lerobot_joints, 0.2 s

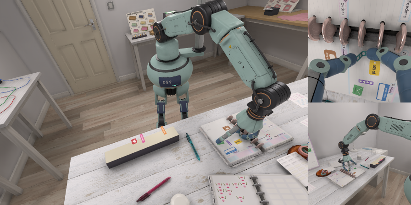R joints -29 62 61 -4 63 37, 493 290 787, -20 -11 -97, 97 -11 -19, 84, tips 0 -13 147, 22 8 148, -98 57 127. Torso joints 280. Base. Camera 942 23 1353, -78 -14 -62, -6 99 -14
{"j1.pos": -28.9, "j2.pos": 62.2, "j3.pos": 61.3, "j4.pos": -3.8, "j5.pos": 63.4, "j6.pos": 36.9, "grip.pos": 59, "thumb_x.pos": 0.0, "thumb_y.pos": -13.3, "thumb_z.pos": 146.7, "index_x.pos": 22.1, "index_y.pos": 7.7, "index_z.pos": 147.7, "middle_x.pos": -97.5, "middle_y.pos": 56.7, "middle_z.pos": 126.8, "t1.pos": 280.0, "forward.pos": 0.0, "left.pos": 0.0, "turn_left.pos": 0.0}

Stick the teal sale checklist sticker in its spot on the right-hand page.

{"j1.pos": -29.4, "j2.pos": 62.9, "j3.pos": 59.7, "j4.pos": -5.6, "j5.pos": 64.2, "j6.pos": 31.0, "grip.pos": 62, "thumb_x.pos": 0.0, "thumb_y.pos": -11.5, "thumb_z.pos": 146.8, "index_x.pos": 27.8, "index_y.pos": 13.2, "index_z.pos": 148.6, "middle_x.pos": -97.7, "middle_y.pos": 56.9, "middle_z.pos": 126.6, "t1.pos": 279.9, "forward.pos": 0.0, "left.pos": 0.2, "turn_left.pos": 0.0}
